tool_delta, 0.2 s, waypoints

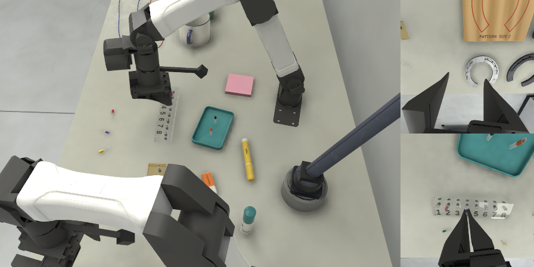R -86 757 682, -1 100 0, 18 0 -98, 5. L -210 693 237, -2 100 0, -26 -1 -97, 75. Camera 806, 0 80 60, 100 0 0

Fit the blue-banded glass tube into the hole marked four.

R500500504500500500498 L500500500
